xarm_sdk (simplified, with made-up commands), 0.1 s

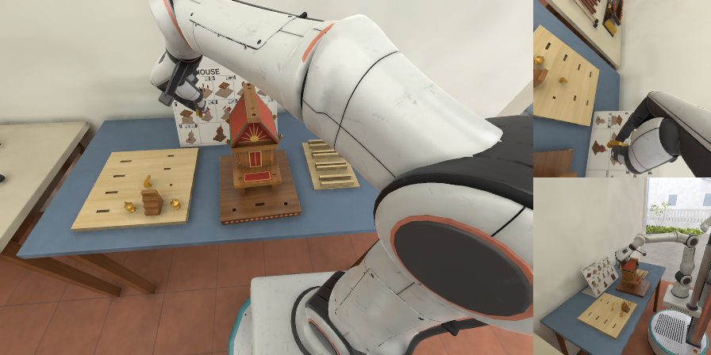R 558 308 277, 37 -24 -90, 51 86 -2, 0, tips 21 53 176, 23 79 179, 9 64 89, -14 60 79, -31 60 72. Base. Head -4 51. Camera 17 152 615, 63 -4 -78, -7 -100 0
arm.set_servo_cartesian([557.9, 308.2, 276.7, -178.7, 26.3, 150.2])
arm.set_gripper_position(0)
arm.move_thumb(21.2, 53.2, 176.4)
arm.move_index(22.8, 78.6, 178.6)
arm.move_middle(9.3, 64.1, 89.2)
arm.move_ring(-14.2, 60.4, 79.3)
arm.move_little(-31.3, 59.8, 72.0)
base.move(0.0, 0.0, 0.0)
head.move(-4.0, 50.9)

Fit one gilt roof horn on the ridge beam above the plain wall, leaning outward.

arm.set_servo_cartesian([569.0, 279.8, 295.7, -178.9, 25.6, 158.0])
arm.move_thumb(23.5, 70.1, 171.1)
arm.move_index(25.8, 60.4, 171.8)
arm.move_middle(9.3, 64.0, 88.9)
arm.move_ring(-14.6, 60.4, 79.6)
arm.move_little(-30.7, 59.8, 72.0)
base.move(0.0, -0.1, 0.0)
